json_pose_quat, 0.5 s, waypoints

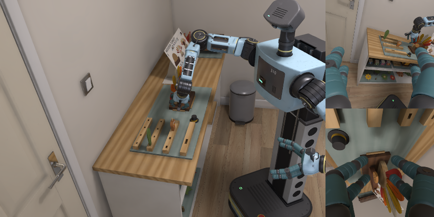R 466 -306 157, -2 -56 -83, 86 -43 27, 37, tips 19 -26 131, 19 26 131, -19 25 131, -19 -25 131. L 341 395 321, 63 -74 -23, -66 -67 35, 112, tips 19 66 131, 19 -66 131, -19 -66 131, -19 66 131. Base. Camera 902 1006 1125, -20 -79 -58, -94 32 -10
{"right": {"position": [0.466, -0.306, 0.157], "rotation": [0.250, 0.830, 0.474, -0.155], "gripper": 0.037, "thumb": [0.019, -0.026, 0.131], "index": [0.019, 0.026, 0.131], "middle": [-0.019, 0.025, 0.131], "ring": [-0.019, -0.025, 0.131]}, "left": {"position": [0.341, 0.395, 0.321], "rotation": [0.358, 0.759, -0.195, 0.507], "gripper": 0.112, "thumb": [0.019, 0.066, 0.131], "index": [0.019, -0.066, 0.131], "middle": [-0.019, -0.066, 0.131], "ring": [-0.019, 0.066, 0.131]}, "base": [0.000, 0.000, 0.000]}

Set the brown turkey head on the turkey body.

{"right": {"position": [0.533, -0.240, 0.140], "rotation": [0.151, 0.871, 0.465, 0.052], "gripper": 0.036, "thumb": [0.019, -0.027, 0.131], "index": [0.019, 0.027, 0.131], "middle": [-0.019, 0.026, 0.130], "ring": [-0.019, -0.026, 0.131]}}
